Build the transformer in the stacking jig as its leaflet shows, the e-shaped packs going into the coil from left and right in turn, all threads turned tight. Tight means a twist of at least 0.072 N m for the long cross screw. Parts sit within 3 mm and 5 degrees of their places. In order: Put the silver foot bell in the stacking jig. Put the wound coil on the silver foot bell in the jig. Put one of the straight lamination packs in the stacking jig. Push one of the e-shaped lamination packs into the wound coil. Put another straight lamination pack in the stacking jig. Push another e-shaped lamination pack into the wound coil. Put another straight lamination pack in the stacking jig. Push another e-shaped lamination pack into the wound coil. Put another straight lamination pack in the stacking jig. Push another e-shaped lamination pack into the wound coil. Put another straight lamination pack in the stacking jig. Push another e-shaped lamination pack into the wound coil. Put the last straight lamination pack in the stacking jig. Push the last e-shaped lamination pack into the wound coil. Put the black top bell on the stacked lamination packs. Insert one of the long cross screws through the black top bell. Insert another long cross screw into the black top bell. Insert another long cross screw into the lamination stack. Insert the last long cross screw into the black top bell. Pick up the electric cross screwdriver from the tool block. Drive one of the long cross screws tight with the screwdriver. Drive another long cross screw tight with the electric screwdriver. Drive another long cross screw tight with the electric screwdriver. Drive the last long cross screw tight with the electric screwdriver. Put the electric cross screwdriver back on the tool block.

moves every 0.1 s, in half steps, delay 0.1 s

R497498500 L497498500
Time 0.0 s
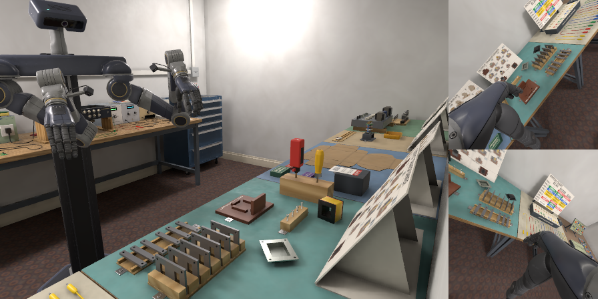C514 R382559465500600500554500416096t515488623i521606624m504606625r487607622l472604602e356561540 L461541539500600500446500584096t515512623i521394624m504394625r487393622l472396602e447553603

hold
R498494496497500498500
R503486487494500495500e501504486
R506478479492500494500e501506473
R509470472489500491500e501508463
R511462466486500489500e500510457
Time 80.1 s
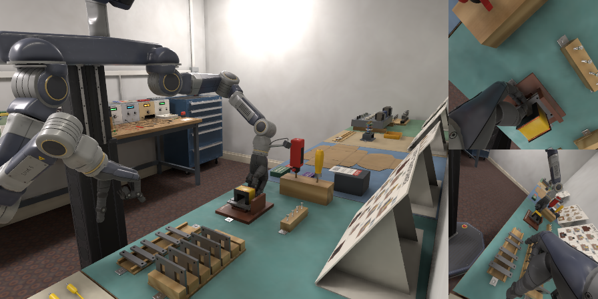C514 R437582412503600503561496579071t515488623i515605624m506544574r490540566l479539559e362575408 L523607495448553433467415458007t519444618i521424626m504420625r491467567l480466562e502517575

hold
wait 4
R499516512t500504501i500498500e490498510 L512490517t499507503i498503500m500508497r499496499l499497499e496492505
R497536523t500514501i500490501e476500522 L527476536t496530507i494510499m501535467r499495500e490484513
R496556535t500516501i500488501e465502531 L532446550i495508499m502535454e482468524
R497568543t500513500i500489500e469512549 L527420554498502499500i498504499l500498500e474456530
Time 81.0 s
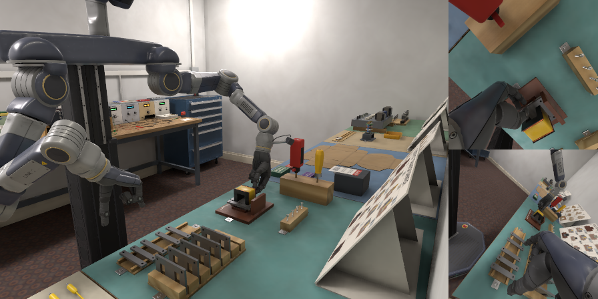C514 R436587416503600503561496579058t515497624i515597626m506544574r490540566l479539559e360575410 L527603500448553433468415458007t516462623i516431626m505447605r490463567l479463561e501515576

R497572546500502500500t500512500i500489500e478518564 L525408555492512491500i499500500r500498500e465458536
R498566544t500514500i500489500e474506546 L522414553484526485500e458474538
R499550534t500513500i500489500e468490508 L520434546476538476500m500501498l500499499e457500535
R496532522t500511500i500489500e471482482 L518454539471546472500m500501498r500499499e463522532
R497518510t500509500i500488500e479482478 L515468532469548471500m500500498e469536524
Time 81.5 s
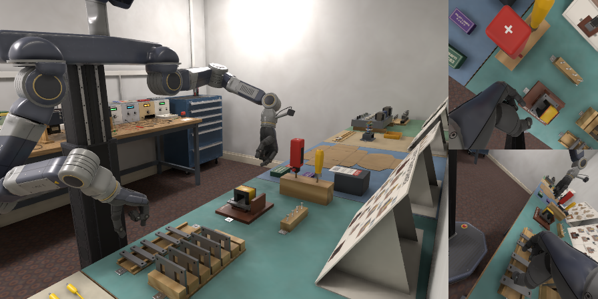C514 R436604426503600503562496578028t515518624i515579626m506544574r490540566l479539559e352576420 L534583514441552438449417479014t515474625i515433625m506457578r490460567l479461560e491507585

R498506503t500508500i500489500e488486483 L514474528468548470500e475540516
Rt501506499i501491499m500500499e495494491 L514478528468550470500m500500499e481540511
R497500500t500501500i499496500m499500500 L512480530471550469500m500500499
Rt500505499i500493499m500500499 L511480529471550469500
Rt501515496i502484495m500500497r500500498l500500498 L511480529471550469500m500499499
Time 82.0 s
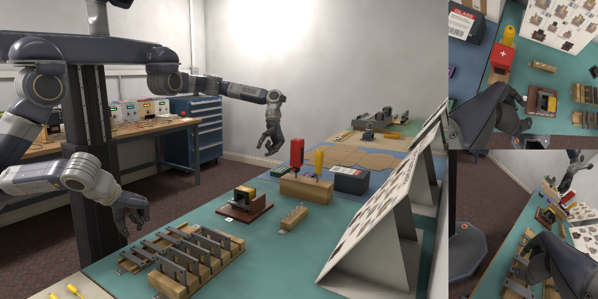C514 R436606427503600503562496578013t515527624i515566626m506544574r490540566l479539559e349573417 L538576523430554453430436530014t515474625i515433625m506457576r490460566l479461560e485517589

R497500500t500500501i500501500m500500501r500500501l500499500 L509484527472550468500
Rt500495501r500500501 L509486527473550469500m500499499e517520485
Rm500500502l500500501 L508490526476552469500m500500499e522512482
L508492526477552467500e526510480
L505496526477554467500e524510478
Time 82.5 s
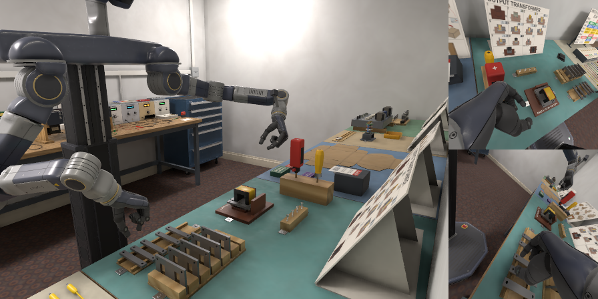C514 R436606427503600503562496578011t515528624i516565625m506544574r490540566l479539559e349573417 L541573532430565472441469574015t515474625i515433625m506456574r490460566l479461560e488525586

L506498528480554467500e526506477
L505500526483552467500e524504478
L504504528484552465500e522500482
L502508527484554465500e519500482
L501510528485554463500e514494488
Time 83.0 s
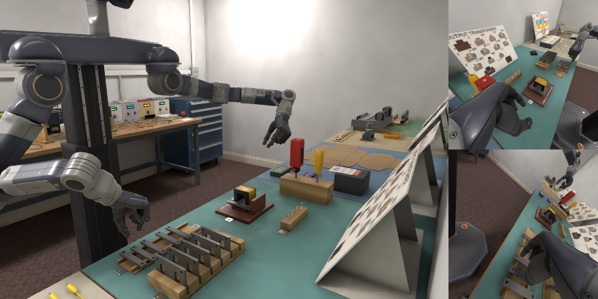C514 R436606427503600503562496578012t515528624i516565625m506544574r490540566l479539559e349573417 L543575540444582491479497598015t515474625i515433625m506456574r490460566l479461560e494526581

L501512528485552463500
L501514528488552463500
L501514528488552463500
L499514530488552463500
L499514530487550465500
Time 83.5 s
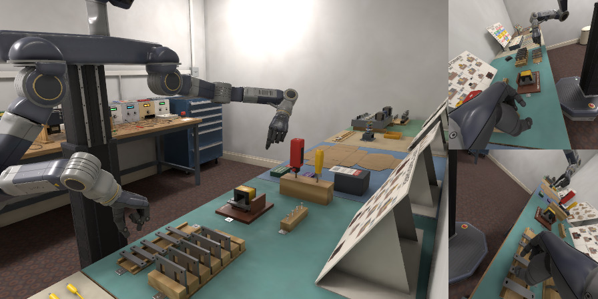C514 R436606427503600503562496578012t515528624i516565625m506544574r490540566l479539559e349573417 L545579548473596500529508595015t515474625i515433625m506456574r490460566l479461560e496526579

L499514527487548467500e491494508
L500510520491538473500
L499506514494526482500
L498502506497512490500
hold
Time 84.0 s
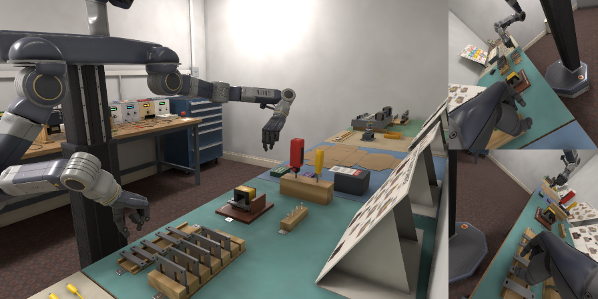C514 R436606427503600503562496578012t515528624i516565625m506544574r490540566l479539559e349573417 L547583554497600497561505579015t515474625i515433625m506456574r490460566l479461560e494525582

L497498500500500500500
L497498500
hold
R494500498
R480510490e477482490
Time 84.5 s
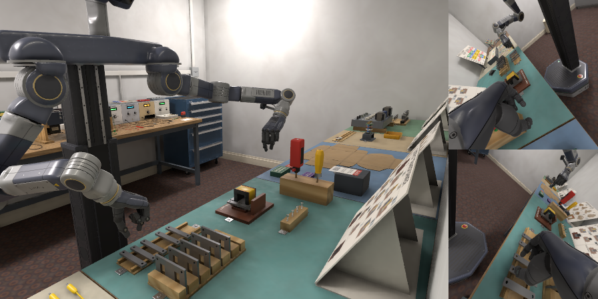C514 R436606427503600503562496578012t515528624i516565625m506544574r490540566l479539559e349573417 L547583554497600497562504579015t515474625i515433625m506456574r490460566l479461560e494525582

R465522483501498498500e457464477
R457536477e449452471
R458544475500498500500e456452468
R478540480e479462466
R500530487e500476464
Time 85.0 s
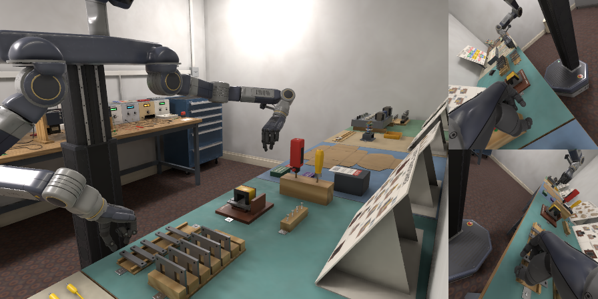C514 R428614422503600503561496579012t515528624i516565625m506544574r490540566l479539559e339564411 L547582554497600497562504579015t515474625i515433625m506456574r490460566l479461560e494525582

R511516489e510486467
R513506490e512492474
R508500493e508496486
Re504498495
hold
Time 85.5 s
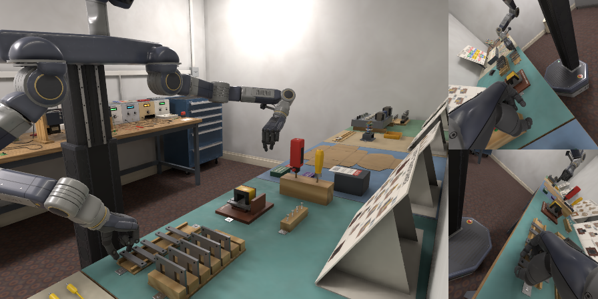C514 R431617420503600504561496579012t515528624i516565625m506544574r490540566l479539559e340560404 L547583554497600497562504579015t515474625i515433625m506456574r490460566l479461560e494525582

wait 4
R497500500
hold
hold
R498500499t500503500i500496500
Rt500504500
Rt500504500i500495500
R497500500t499503500i500495500
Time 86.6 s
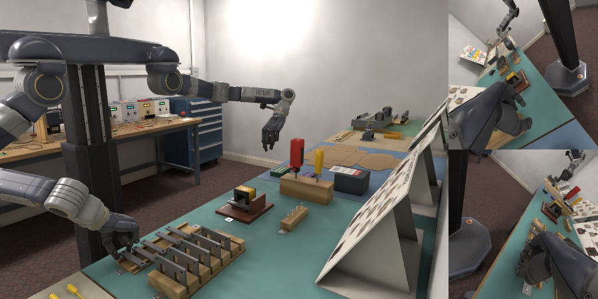C514 R430617420503600504561496579007t515531624i516562625m506543574r490540566l479539559e340560404 L547583554497600497562504579015t515474625i515433625m506456574r490460566l479461560e494525582

Rt499503500i500495500
Rt500504499i501494498
Rt502517494i503483493m500500497r500500498l500500498
Rt504529488i506473486r500500497l501500497
R497498500t504532485i506471484m500500497r500500497
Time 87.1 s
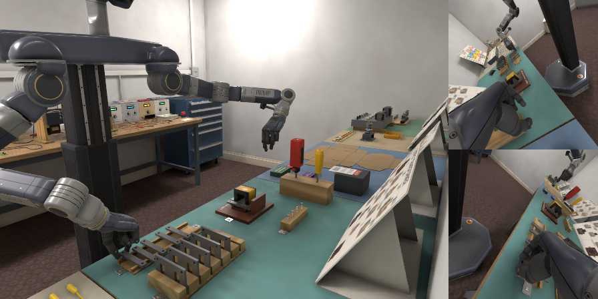C514 R430617420503600504561496579004t515532624i516558625m506544574r490540566l479539559e340560404 L547583554497600497562504579015t515474625i515433625m506456574r490460566l479461560e494525582

R497484500t504532485i506470484m500500497r500500497l501501497
R497470500m500500497r500500497
R497456500m500500497r500500497l500500498
R498446499m500500497r500500497l500500498
R502428501
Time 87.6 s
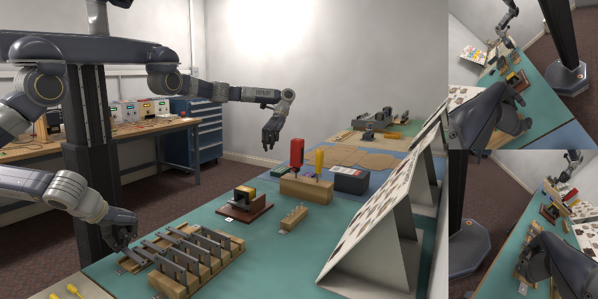C514 R430612420503600504561496579002t515534624i516558625m506544569r490540561l479540555e340559403 L547583554497600497562504579015t515474625i515433625m506456574r490460566l479461560e494525582

R504414508t505531486m500500497r500501497l500501498
R524416528
R548432552497500500500m500500497l500501498
R566460572496500502500m500501498r499501499
R573486579496500502500
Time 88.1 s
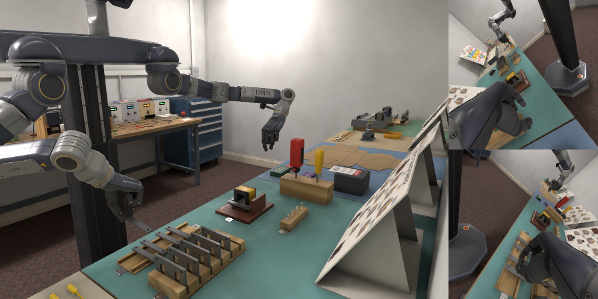C514 R436591426502600503561496579002t515533624i516558625m506544565r490541557l479541552e347557394 L547582554497600497562504579015t515474625i515433625m506456574r490460566l479461560e494525582

R576498582496500499500
R577502583496500499500m500500499r500502499l500501500
R577502583e629512494
R576502582496502499500
R577502580496502499500
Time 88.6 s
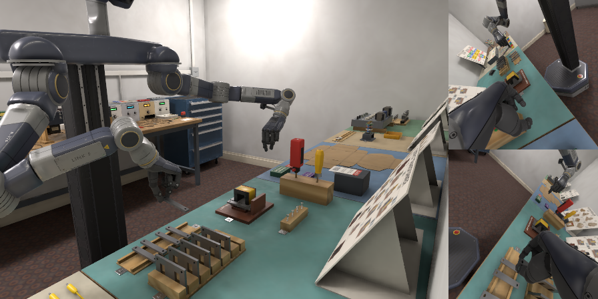C514 R457590448500600499560501580003t515533624i516558625m506545563r490543556l478542551e380561388 L547583554497600497562504579015t515474625i515433625m506456574r490460566l479461560e493525582

R579502581496500499500
R577502580496500499500
R577502580496500499500e613476540
R577502580496500499500e607470548
R579502581e601468559
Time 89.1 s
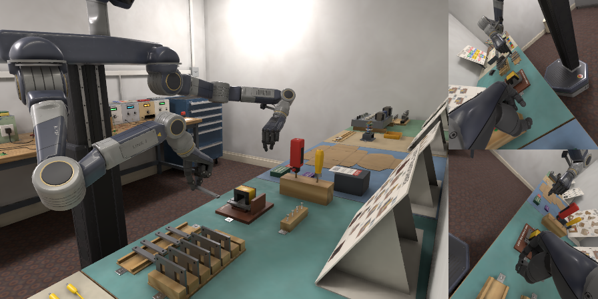C514 R481591472499600494560505580003t515533624i516558625m506545563r490543556l478542551e420557399 L547583554497600497562504579015t515474625i515433625m506456574r490460566l479461560e493525582

R579502581497502498500e592468567
R578502579496502499500e585464573
R577502577496500499500e577462580
R574500575497500498500e566462584
R567500564497500498500
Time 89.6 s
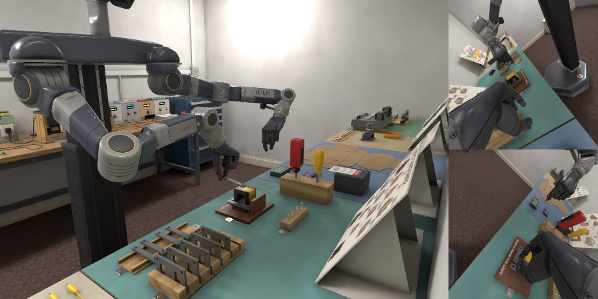C514 R500591493498600491561509579003t515533624i516558625m506545563r490543556l478542551e439549415 L547583554497600497562504579015t515474625i515433625m506456574r490460566l479461560e493525582

R555500550497502498500
R539500535
R527500521498500499500
R515498509t506532485i506470485
R505498504
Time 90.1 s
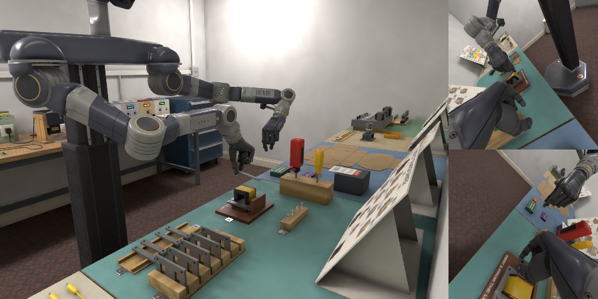C514 R513592506498599488561511579003t515533624i516558625m506545563r490543556l478542551e448542432 L547583554497600497562504579015t515474625i515433625m506456574r490460566l479461560e493525582

R500500500
hold
hold
Rt503531486
hold
